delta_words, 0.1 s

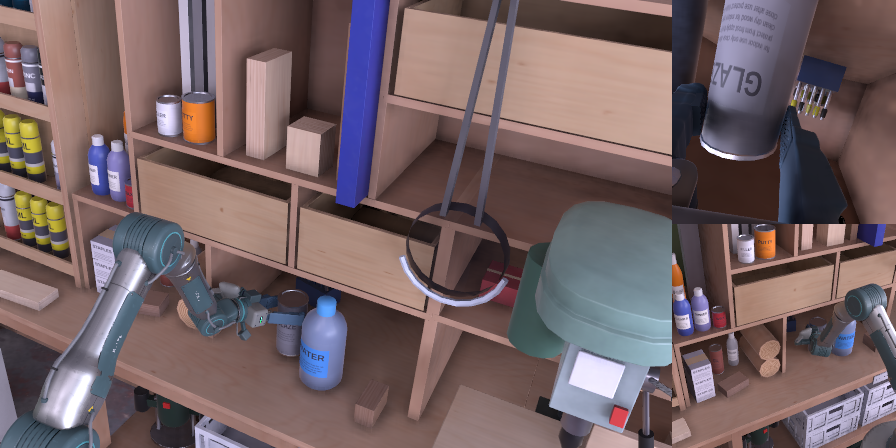R -67 1055 1413, 71 26 66, -68 0 73, 84. Camera 1204, 4 49 87, 100 -8 0

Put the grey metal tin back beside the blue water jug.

R right 21 down 3 away 17 tipaway 0 close 10
